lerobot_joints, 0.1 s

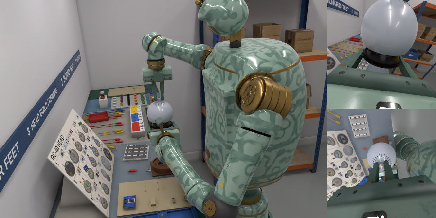R joints 108 48 -80 137 -111 120 -41, 300 -169 329, 0 -1 -100, -100 -2 0, 16. L joints 30 17 -66 110 89 -25 136, 300 -169 203, 2 -100 -1, -100 -2 0, 93. Torso joints 376. Base. Camera 380 923 718, -8 -92 -37, -99 11 -7
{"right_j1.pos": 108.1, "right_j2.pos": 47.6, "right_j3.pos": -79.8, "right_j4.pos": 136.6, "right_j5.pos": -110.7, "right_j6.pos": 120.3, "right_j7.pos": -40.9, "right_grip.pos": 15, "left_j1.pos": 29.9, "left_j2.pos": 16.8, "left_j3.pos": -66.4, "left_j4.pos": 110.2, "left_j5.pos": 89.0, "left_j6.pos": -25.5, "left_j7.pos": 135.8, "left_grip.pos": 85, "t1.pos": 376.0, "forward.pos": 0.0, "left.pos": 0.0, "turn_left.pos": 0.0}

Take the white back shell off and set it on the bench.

{"right_j1.pos": 108.5, "right_j2.pos": 47.4, "right_j3.pos": -79.6, "right_j4.pos": 136.3, "right_j5.pos": -110.3, "right_j6.pos": 120.7, "right_j7.pos": -41.1, "right_grip.pos": 0, "left_j1.pos": 29.9, "left_j2.pos": 16.8, "left_j3.pos": -66.3, "left_j4.pos": 110.3, "left_j5.pos": 89.0, "left_j6.pos": -25.4, "left_j7.pos": 135.8, "left_grip.pos": 77, "t1.pos": 376.0, "forward.pos": 0.0, "left.pos": 0.0, "turn_left.pos": 0.0}
